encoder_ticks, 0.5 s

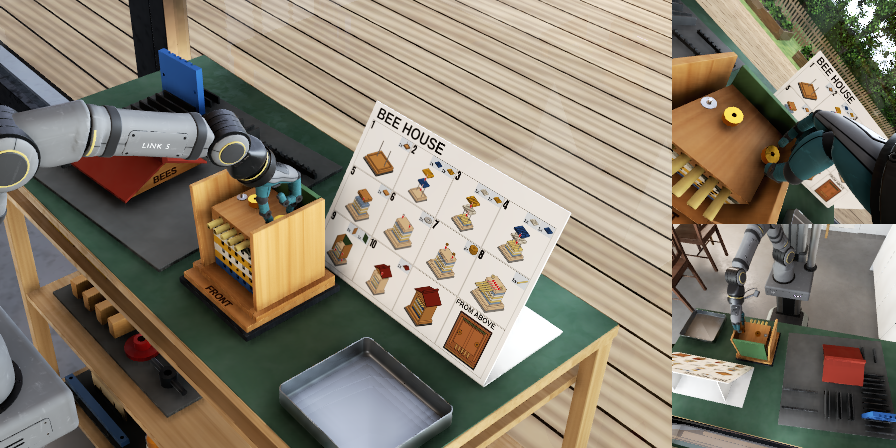R joints 29 19 19 93 4 33 -17, 567 -81 186, 0 0 -100, 100 1 0, 17, tips 13 19 104, 13 60 105, 5 37 62. Torso joints 514. Base. Camera -183 -1114 1131, 51 61 -60, 77 -64 1
2383,2259,2267,3109,2098,2428,1860,17,13,19,104,13,60,105,5,37,62,514,0,0,2048

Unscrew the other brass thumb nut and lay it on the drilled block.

2081,2265,2011,3121,1782,2447,2499,17,13,19,104,12,60,105,5,37,62,514,0,0,2048
